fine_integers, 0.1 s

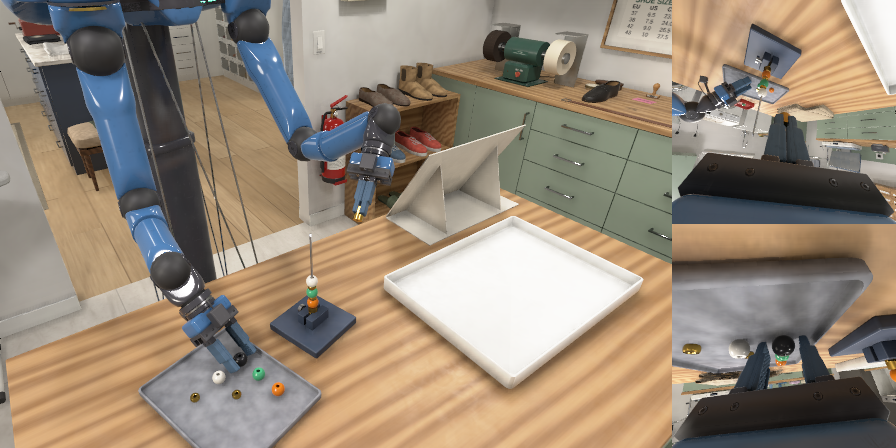R 619 -307 25, 67 15 -73, -22 98 0, 42. L 653 26 242, 27 -69 -67, 93 36 0, 5. Base. Camera 1186 -654 730, -57 64 -52, 75 67 0
61935,-30658,2532,-2639,23756,1003,4183,65310,2609,24186,13496,19661,-6000,491,0,0,0

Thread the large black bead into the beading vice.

61919,-30672,2549,-2628,23757,1003,2383,65284,2627,24215,13493,19655,-6000,0,8,7,2
